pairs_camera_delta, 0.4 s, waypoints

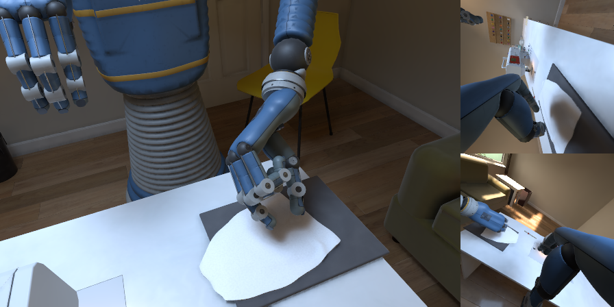R -297 -146 598, 7 79 60, 36 55 -76, 154, tips 26 -17 196, 37 167 199, 7 168 200, -22 168 194. L 97 106 598, 38 91 -15, 88 -31 35, 18, tips 27 -44 198, 28 -106 200, 11 -70 120, -18 -65 106. Camera 1285, -7 -80 -60

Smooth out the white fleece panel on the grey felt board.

R: position x=+0 y=+0 z=+0 rotation rx=-0.1 ry=+0.1 rz=+0.0 | L: position x=+13 y=-9 z=+9 rotation rx=+0.7 ry=-0.2 rz=-0.5 grip=-1 thumb thumb_x=+1 thumb_y=+0 thumb_z=+0 index index_x=-1 index_y=+0 index_z=-1 middle middle_x=+0 middle_y=+0 middle_z=-1 ring ring_x=+0 ring_y=+0 ring_z=+0
